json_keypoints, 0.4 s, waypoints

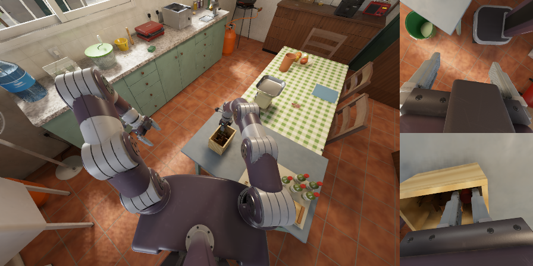R 578 -107 130, -1 0 -100, 86 -51 -1, 23. L 361 301 306, -5 -40 -92, -99 14 0, 94. Base. Camera 13 9 950, 52 6 -85, 11 -99 0
{"right": {"points": [579.0, -107.1, 249.8, 559.5, -96.2, 129.9, 596.2, -118.1, 129.6]}, "left": {"points": [367.1, 348.4, 416.3, 304.4, 308.7, 306.1, 417.3, 293.0, 306.4]}, "base": [0.0, 0.0, 0.000]}

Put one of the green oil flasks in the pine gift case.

{"right": {"points": [577.9, -107.1, 242.8, 568.7, -102.0, 122.8, 585.9, -112.3, 122.7]}, "left": {"points": [366.5, 348.5, 416.4, 303.8, 308.9, 306.2, 416.7, 293.2, 306.5]}}
